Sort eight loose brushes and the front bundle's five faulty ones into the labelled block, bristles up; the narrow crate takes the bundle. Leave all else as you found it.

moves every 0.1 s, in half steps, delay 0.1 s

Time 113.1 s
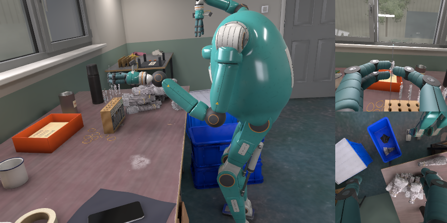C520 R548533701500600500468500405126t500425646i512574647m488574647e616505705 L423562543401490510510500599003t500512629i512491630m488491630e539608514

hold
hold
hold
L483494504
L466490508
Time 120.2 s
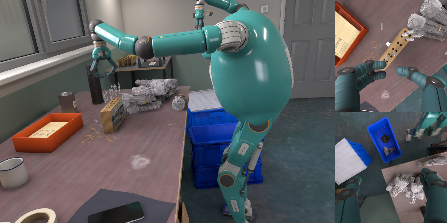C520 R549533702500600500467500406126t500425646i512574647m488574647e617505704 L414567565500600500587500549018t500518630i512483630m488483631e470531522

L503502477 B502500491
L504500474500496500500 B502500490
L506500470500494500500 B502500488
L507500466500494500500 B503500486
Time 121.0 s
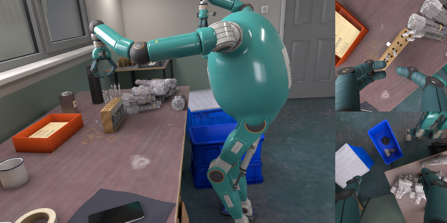C520 R557533705500600500460500408126t500425646i512574647m488574647e626505702 L414567565500600500587500549018t500518630i512483630m488483631e465535518

L509502452500492500500 B504500480
L511502448500492500500 B505500479
L511500446500492500500e506502444 B505500479
L510500446500492500500e507498442 B505500478
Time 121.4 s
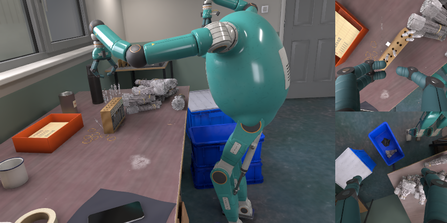C520 R564533707500600500454500411126t500425646i512574647m488574647e632505700 L414567565500600500587500549018t500518630i512483630m488483631e461537515

L510500444500490500500e510500444 B505500477
L511498442501490498500e512502444 B505500476
L512500440501490498500e512502444 B505500476
L512504440498490499500e513504443 B505500476
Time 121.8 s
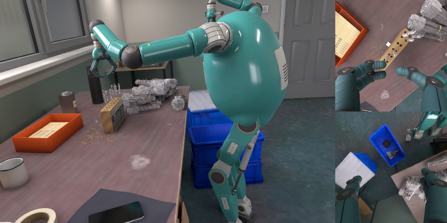C520 R571533708500600500448500415126t500425646i512574647m488574647e639505696 L414567565500600500587500549018t500518630i512483630m488483631e457538512

L512500440500490500500 B505500476
L514500441501492498500 B505500476
L512498440500490500500 B505500475
L512500440500490500500 B505500475
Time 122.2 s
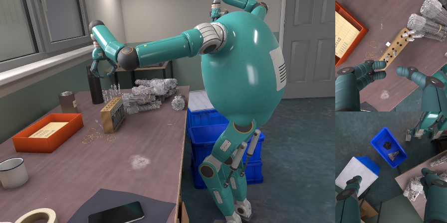C520 R579533709500600500442500419126t500425646i512574647m488574647e646505693 L414567565500600500587500549018t500518630i512483630m488483631e453538509

L511500442500490500500 B505500476
L510500444500490500500 B505501477
L512500444498492499500 B505501477
L510502444498492499500 B505500478
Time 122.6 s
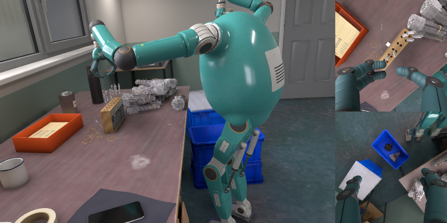C520 R587533710500600500436500423126t500425646i512574647m488574647e653505688 L414567565499600500587500549018t500518630i512483630m488483631e451537507

L509502447501492498500 B505500479
L512500451501492498500 B504500480
L509500452500492500500 B504500480
L508500454500492500500 B504500481
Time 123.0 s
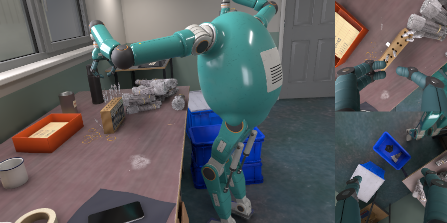C520 R594533710500600500431500427126t500425646i512574647m488574647e658505684 L414567565500600500587500549018t500518630i512483630m488483631e449534505

L509500458500492500500 B504500483
L507500462500494500500 B503500484
L506500464500494500500 B503500485
L507500468 B503500487
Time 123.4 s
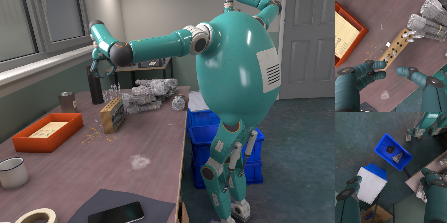C520 R600533710500600500428500431126t500425646i512574647m488574647e662505681 L414567565500600500587500549018t500518630i512483630m488483631e449532504

L505500472500496500500 B503500489
L505500476498496499500 B502500490
L504500480498496499500 B502500491
L503500482 B501500493
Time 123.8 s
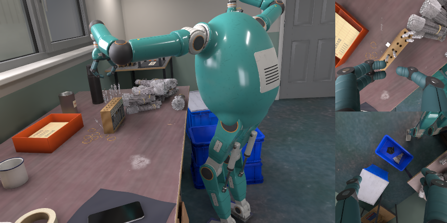C520 R603533709500600500425500433126t500425646i512574647m488574647e665505679 L414567566500600500587500548018t500518630i512483630m488483631e448531504

L502500486500498500500 B501500495
L501500492 B501500496
L502500496
hold
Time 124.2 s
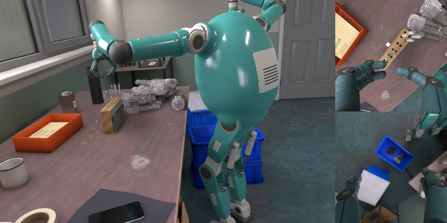C520 R605533709500600500424500435126t500425646i512574647m488574647e666505678 L414567566500600500588500548018t500518630i512483630m488483631e448531504

hold
hold
L489500511e494482508
L474502522e491468516
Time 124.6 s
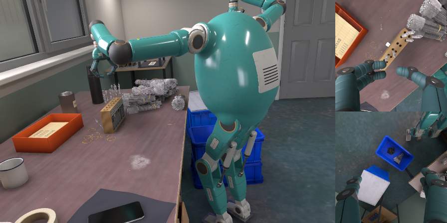C520 R605533709500600500424500434126t500425646i512574647m488574647e665505678 L413567566500600500588500548018t500518630i512483630m488483631e448529504

L456504534
L442502545
L431516558e462520582
L421516567e464508591
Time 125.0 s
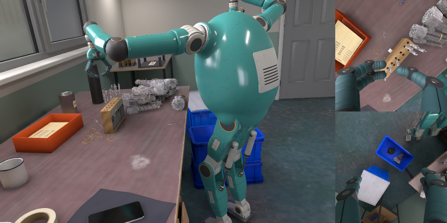C520 R605533709500600500424500434126t500425646i512574647m488574647e665505678 L401569575501600500588500548018t500518630i512483630m488483631e442529517

L427534561e474514584
L443556548501498503500e484526565
L467584527
L485596511
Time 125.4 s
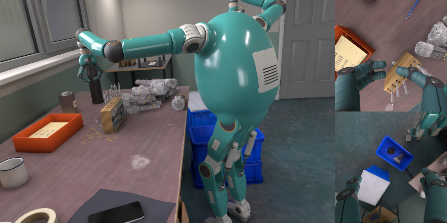C520 R605533709501600500424500435126t500425646i512574647m488574647e665506678 L389581586501600499587499549018t500518630i512483630m488483631e437535531

L495596502
L500600500
L500600500
L500600500
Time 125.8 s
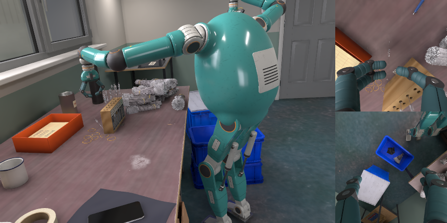C520 R605533709500600500424500434126t500425646i512574647m488574647e665506678 L388602586500600500587500549018t500518630i512483630m488483631e439544532

L500594500
L500586500
L500566500
L500542500
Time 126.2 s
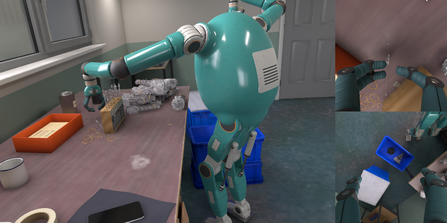C520 R605533709500600500424500434126t500425646i512574647m488574647e665506678 L388620586500600500587500549018t500518630i512483630m488483631e441553534

L500520500
L500508500
hold
hold
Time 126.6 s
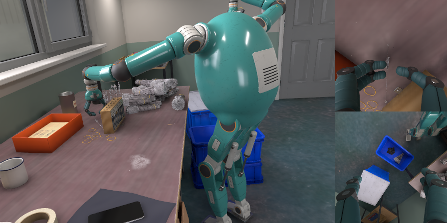C520 R605533709500600500424500434126t500425646i512574647m488574647e665505678 L388623586500600500587500549018t500518630i512483630m488483631e441554534

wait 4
Le496482500
Le492470499
L497498501e491468501
Le491474501
